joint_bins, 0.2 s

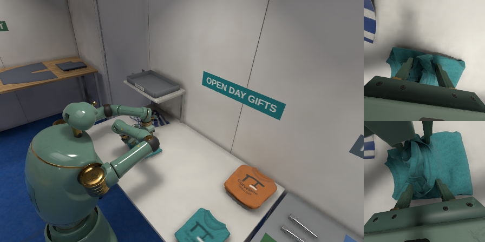R joints 117 -1 -96 105 -146 112 70, 495 66 48, 46 -4 -89, -1 -100 4, 59. L joints 104 20 -78 85 120 -117 -77, 606 69 51, 9 -5 -99, 0 -100 5, 57. Torso joints 153. Base. Camera -7 -930 997, 56 61 -56, 76 -65 5

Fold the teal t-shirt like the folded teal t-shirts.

128 127 128 127 128 128 128 125 128 129 128 129 128 128 128 120 128 128 128 128
